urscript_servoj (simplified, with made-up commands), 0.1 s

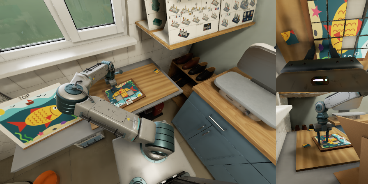R joints -58 66 -71 99 68 69 46, 576 130 890, 0 0 -100, -98 -19 0, 47. Torso joints 533. Camera -6 124 1537, 57 -21 -79, -35 -94 0
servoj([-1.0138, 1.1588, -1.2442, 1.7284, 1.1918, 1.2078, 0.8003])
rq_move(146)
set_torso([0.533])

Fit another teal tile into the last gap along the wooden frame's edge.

servoj([-1.0087, 1.1648, -1.2369, 1.7247, 1.1968, 1.2027, 0.8009])
rq_move(169)
